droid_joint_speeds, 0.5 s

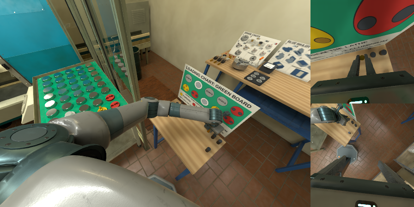R joints 131 75 -95 139 -57 104 -113, 333 -361 484, 0 0 -100, 0 -100 0, 128. L joints 55 1 -82 81 39 -74 44, 605 -171 59, 31 -22 -93, -58 -81 0, 19. Torso joints 942. Base. Head 25 50. Camera 126 29 763, 58 27 -77, 42 -91 0

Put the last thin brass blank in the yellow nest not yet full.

[0.00, 0.00, 0.00, 0.00, 0.00, 0.00, 0.00, 0.00, 0.05, 0.02, 0.05, 0.11, 0.04, -0.11, 0.02, 1.00, 0.000, 0.000, 0.000, 0.000, 0.00, 0.00]
